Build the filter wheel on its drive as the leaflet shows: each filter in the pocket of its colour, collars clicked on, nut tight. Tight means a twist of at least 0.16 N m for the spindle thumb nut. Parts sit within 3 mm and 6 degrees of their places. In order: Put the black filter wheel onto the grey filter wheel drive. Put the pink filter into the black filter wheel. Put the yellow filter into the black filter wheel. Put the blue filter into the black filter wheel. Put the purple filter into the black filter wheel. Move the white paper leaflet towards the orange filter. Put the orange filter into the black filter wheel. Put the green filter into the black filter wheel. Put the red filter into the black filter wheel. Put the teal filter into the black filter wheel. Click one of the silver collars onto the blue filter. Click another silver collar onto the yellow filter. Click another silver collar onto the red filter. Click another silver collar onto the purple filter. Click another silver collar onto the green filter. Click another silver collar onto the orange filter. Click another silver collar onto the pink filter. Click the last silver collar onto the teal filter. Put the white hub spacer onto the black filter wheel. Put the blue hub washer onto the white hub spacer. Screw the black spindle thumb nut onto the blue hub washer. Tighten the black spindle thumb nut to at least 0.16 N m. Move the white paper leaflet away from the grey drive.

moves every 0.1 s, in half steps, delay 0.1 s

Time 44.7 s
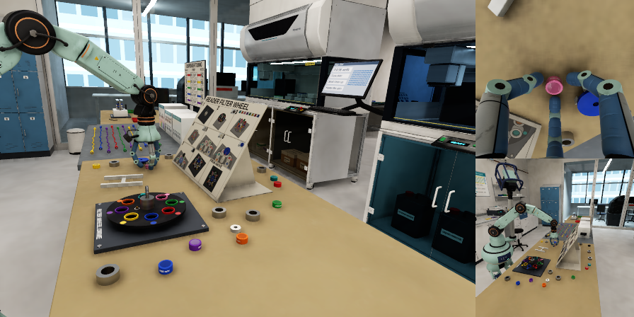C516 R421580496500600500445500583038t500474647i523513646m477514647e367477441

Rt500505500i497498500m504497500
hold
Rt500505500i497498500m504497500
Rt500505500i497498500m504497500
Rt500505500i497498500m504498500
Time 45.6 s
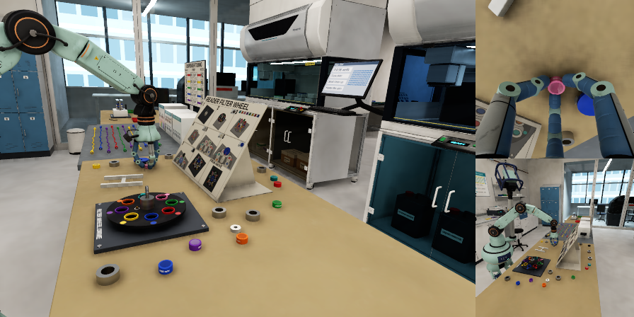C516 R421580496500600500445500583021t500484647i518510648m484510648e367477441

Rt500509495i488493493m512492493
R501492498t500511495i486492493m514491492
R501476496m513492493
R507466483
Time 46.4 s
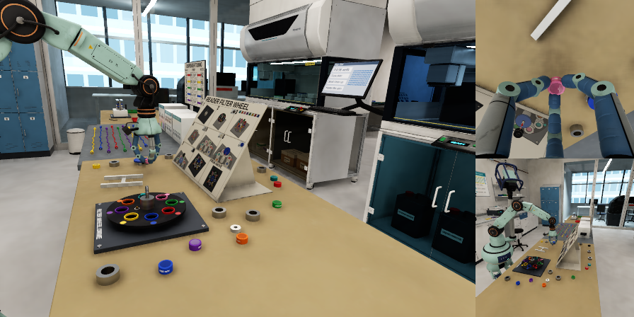C516 R425572484500600500447500585019t500485646i517510646m485509646e366472434

R541490402499514502500
R541490402497514500500
R539490401498514499500
R541488402500514500500
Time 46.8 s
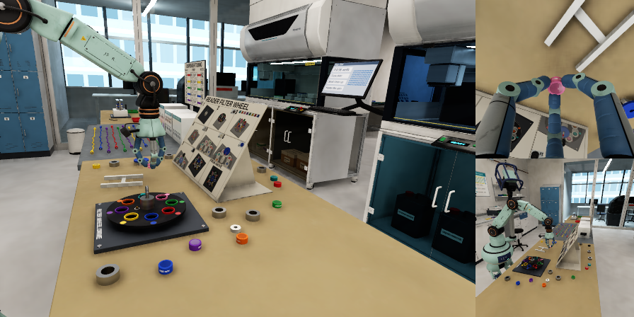C516 R434569463500600500457500590019t500485646i517510646m485508646e367467423

R541490402500516500500
R541490402498514499500
R538490403497514500500
R539490404499514502500
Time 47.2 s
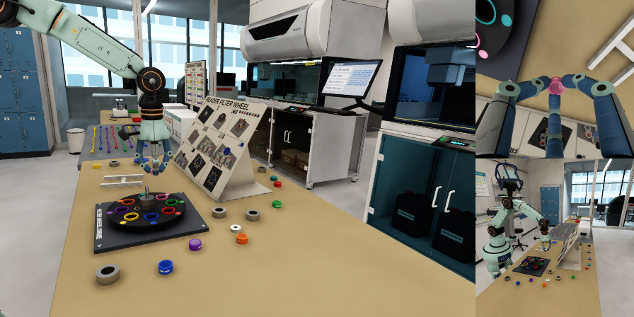C516 R442567441500600500467500594019t500485646i517510646m485508646e369465414

R541490402500514500500
R538496408498512499500
R532506419498508499500
R526516437
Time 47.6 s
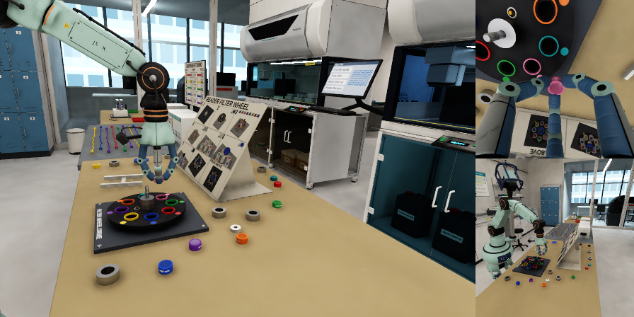C516 R451565420500600500476499597019t500485646i517510646m485508646e372466406

R516524464
R506524487
R500514497
hold
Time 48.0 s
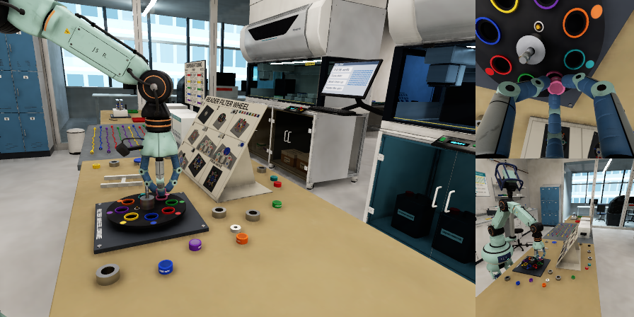C516 R454570413500600500477500597019t500485646i517510646m485508646e376469403

hold
hold
R503502497
R504504495
R503506497
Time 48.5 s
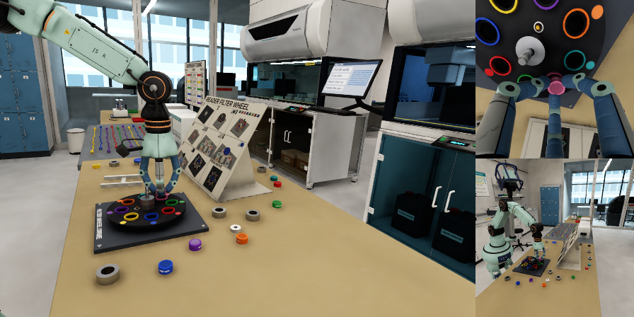C516 R454570413500600500477500597019t500485646i517510646m485508646e376469403

R501506498
R500506500
R500506500
hold
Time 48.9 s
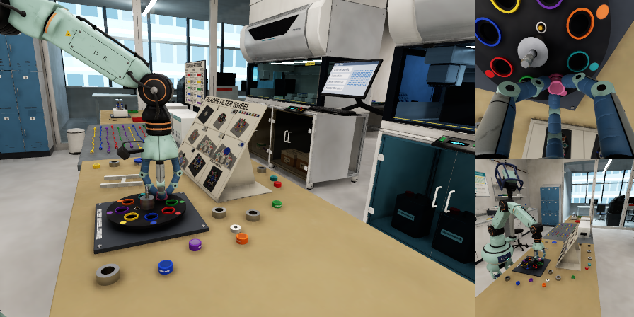C516 R454572412500600500477500597019t500485646i517510646m485508646e376470402

R500502500
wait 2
Rt500507496i491494495m510495495
Rt500503499i497498499m504498499
Rt500499500i501501500m499500500
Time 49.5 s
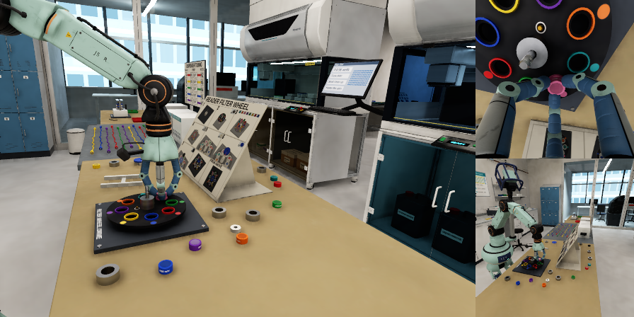C516 R454572412500600500477500597019t500485646i517510646m485509646e377470402

Rt500497500i502502500m497501500
Rt500495500i504502500m496502500
hold
Rt500496500i501501500
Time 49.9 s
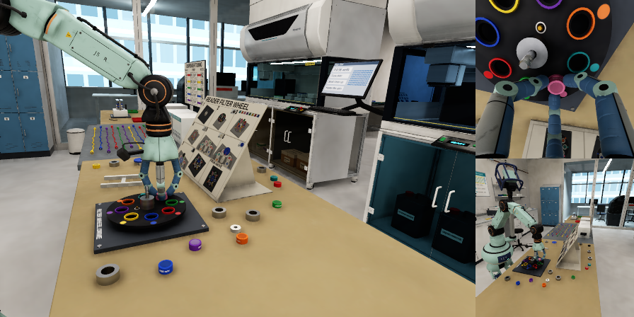C516 R454572412500600500477500597025t500481646i519511646m482510647e377470402

Ri499500500m499501500
R500498500t500498500m499501500
R500482500
R497466503t500496500i503501500m497502500
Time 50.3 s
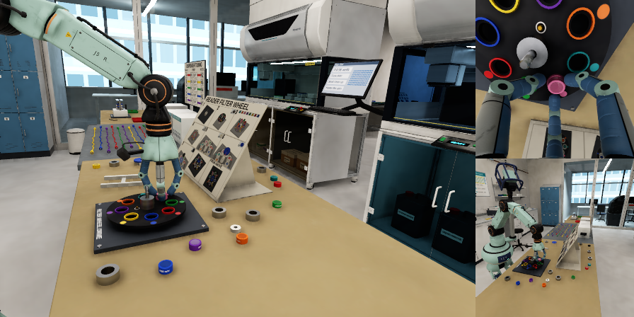C516 R454572412500600500477500597031t500477647i520512646m480511647e377470402

R484462515
R468466530
R448478550499498502500
R433488567499496502500
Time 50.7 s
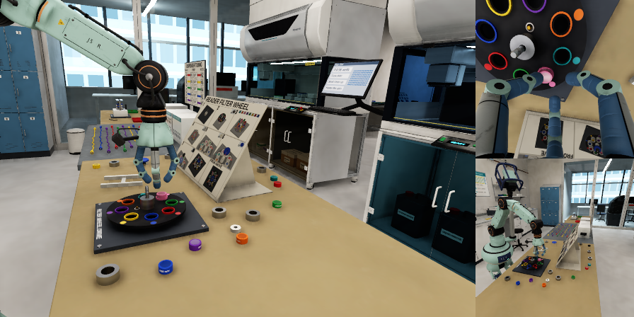C516 R449564417501600500477500597037t500473647i523513646m477513647e372466403

R425496576500494500500
R423502576502492501500
R424504574502490501500
R425504573502492501500
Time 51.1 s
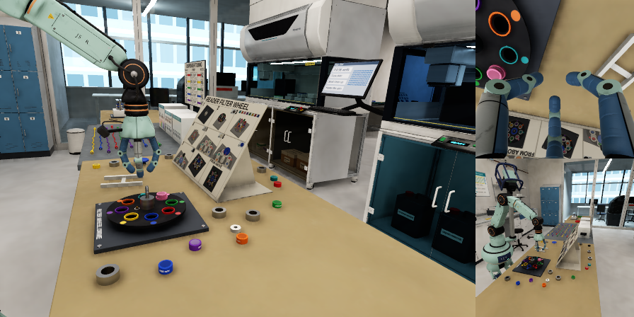C516 R433564433500600500472501596037t500473647i523513646m477513647e362459408

R424504574502492501500
R423506576502492501500
R424506574502492501500
R424506574502490501500
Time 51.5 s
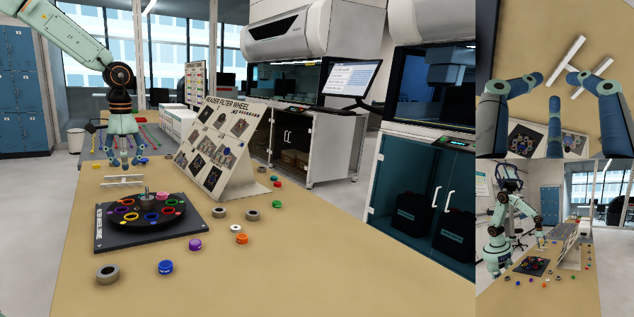C516 R416565450501600500466500594037t500473647i523513646m477513647e354454412

R424504574500490503500
R424504574500492503500
R424504574502492501500
R424504574502492501500
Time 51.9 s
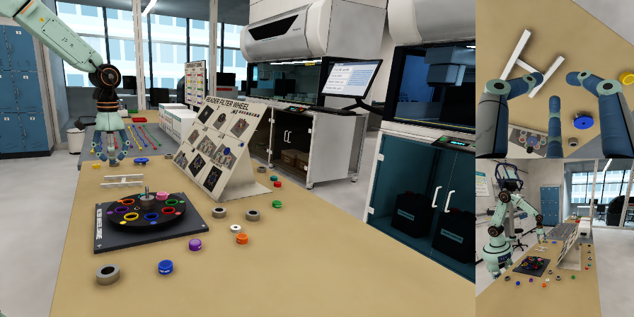C516 R399566467500600499460501591037t500473647i523513646m477513647e349453417

R424506574502492501500
R425506573502492501500
R431504567502494501500
R441502558502496501500
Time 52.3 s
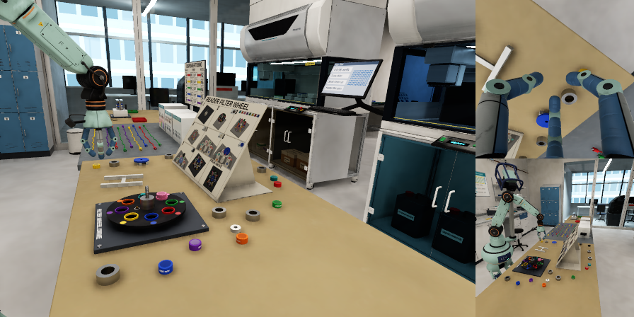C516 R383567483500600499454501589037t500473647i523513646m477513647e345453423

R457502542
R472502529
R485502514
hold
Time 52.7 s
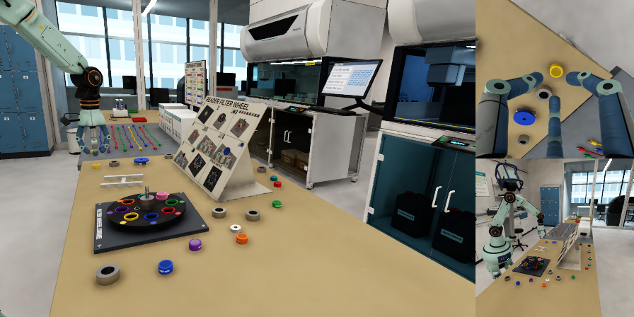C516 R374567491500600500453500588037t500473647i523513646m477513647e343454428

R500500500
hold
R500502500
R500516500
R500532500
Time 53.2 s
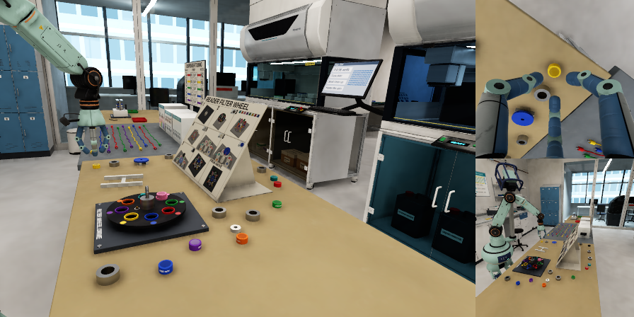C516 R374568492500600500453500588037t500473647i523513646m477513647e343454428

R502544501
R502546501
R500538500
R500526500
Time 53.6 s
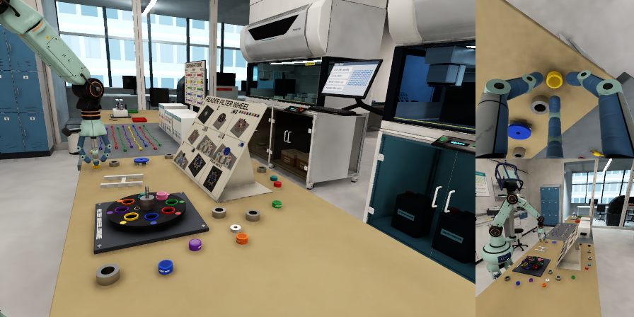C516 R374577492500600500453500588037t500473647i523513646m477513647e345457432

R500516500
hold
hold
Rt500505500i496498500m505497500
hold
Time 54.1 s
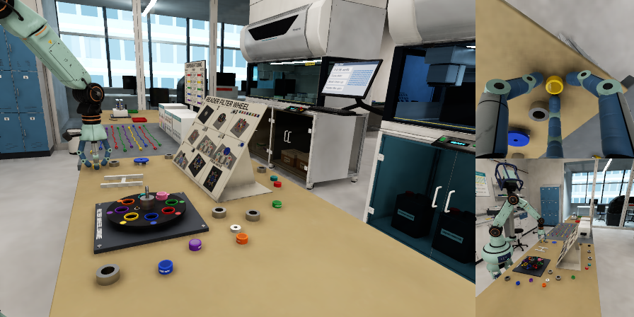C516 R374580492500600500453500588037t500473647i523513646m477513647e346458434

Rt500505500i496498500m505497500
Rt500505500i496498500m505497500
Rt500505500i496498500m505497500
Rt500505500i496498500m505497499
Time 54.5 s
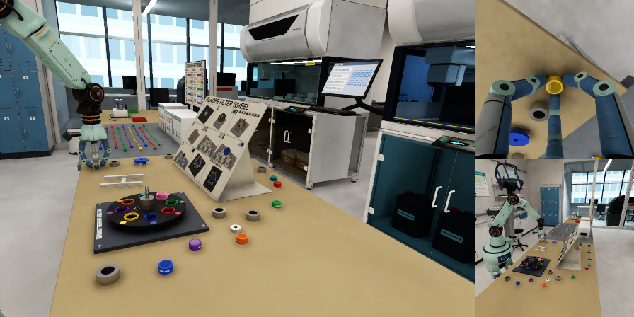C516 R374580492500600500453500588026t500479647i519511646m483510647e346458434

Rt500501500i498499500m501499499
Rt500504498i495497498m506496497
Rt500508496i490494495m511493494
Rt500511495i486492493m515491492
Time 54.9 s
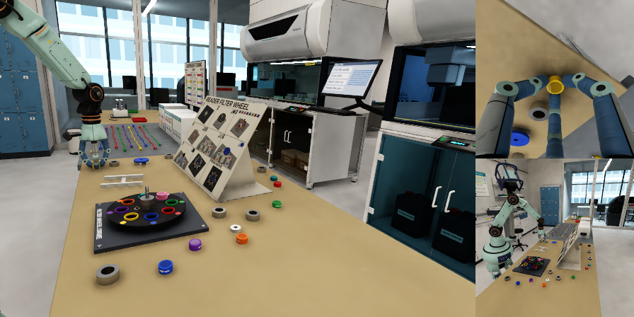C516 R374580492500600500453500588021t500482647i517510647m485509647e346458434

R500496500i487492493m514492492
R501482496
R506466490t500510495
R523460465m514493493
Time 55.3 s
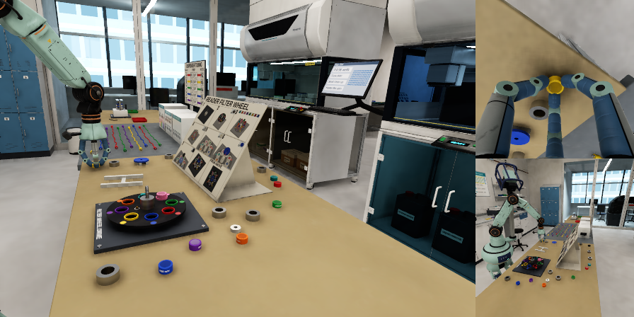C516 R374578491500600500453500588019t500483646i516509646m486508646e346457433

R540460439500502500500
R553468421500506500500
R560476414498508499500
R561480410497510500500
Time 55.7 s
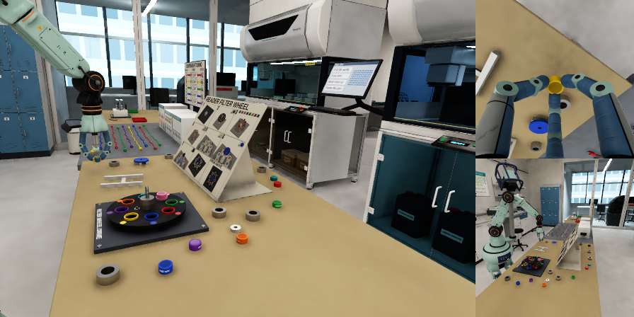C516 R382570480500600501455499589019t500483646i516509646m486508646e345453423

R561480410497510500500
R561480410498510499500
R561482410498512499500
R561482410498512499500
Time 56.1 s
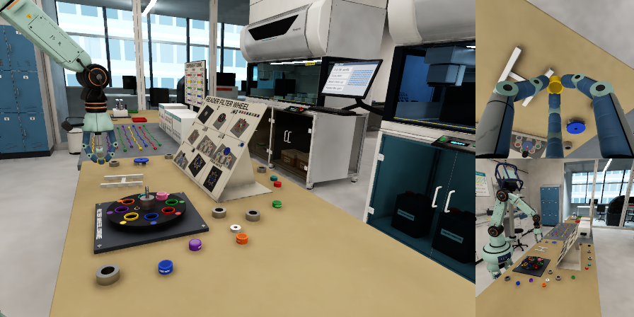C516 R395565460500600500461499592019t500483646i516509646m486508646e345450412

R562482411498510499500
R562482411498510499500
R561484410497510500500
R562486408497510500500
